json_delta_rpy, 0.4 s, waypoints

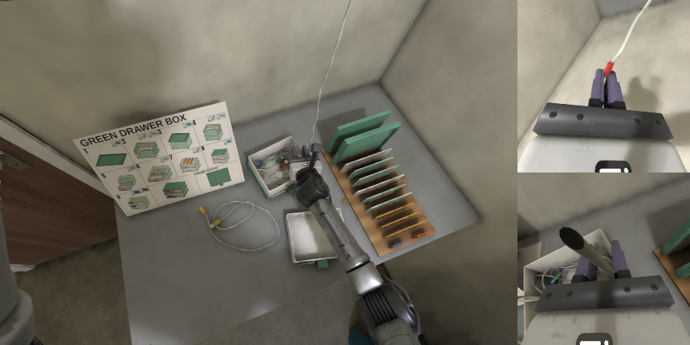R 631 4 101, 87 39 -31, 41 -91 0, 25. L 639 2 789, 45 -28 -85, -4 94 -33, 5. Base. Head 17 66. Camera 217 18 803, 39 12 -91, 30 -95 0

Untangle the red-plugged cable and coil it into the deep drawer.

{"right": {"position": {"x": -60.3, "y": -27.6, "z": 13.3}, "rotation": {"roll": -0.1, "pitch": 0.2, "yaw": 0.0}, "grip": 0.88}, "left": {"position": {"x": -0.2, "y": 0.2, "z": 0.1}, "grip": 0.00}, "base": {"forward": 0.1, "left": -0.1, "turn_left": 0.0}}
